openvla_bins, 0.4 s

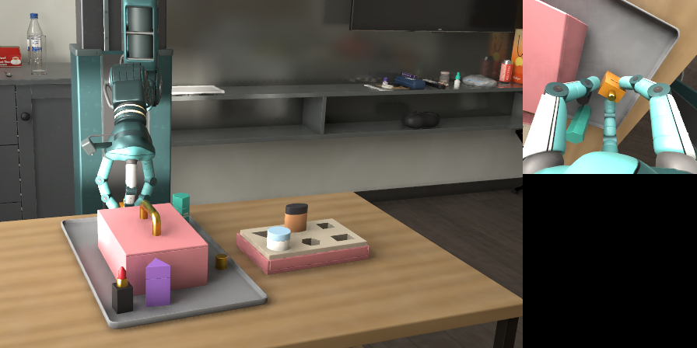R -256 60 1340, -9 98 20, -29 -22 93, 33, tips 0 -26 152, 21 12 153, -21 12 153. Base. Camera 514, 5 -96 -29

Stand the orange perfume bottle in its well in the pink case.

128 130 128 128 128 128 19 128 132 127 123 125 126 133 125 126 128 128 128
